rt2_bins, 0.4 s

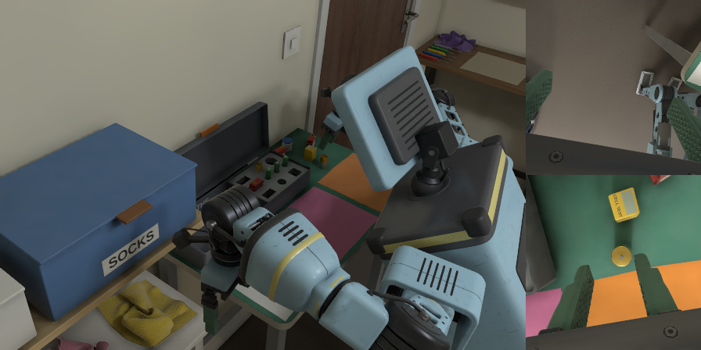R 499 -348 102, 29 -5 -95, -18 -98 -1, 40. L 404 449 232, 0 0 -100, 0 -100 0, 110. Base. Camera 112 1002 966, 33 -74 -59, -90 -44 6

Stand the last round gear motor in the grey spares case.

0 131 124 96 128 128 128 162 128 128 128 128 128 128 0 128 128 128
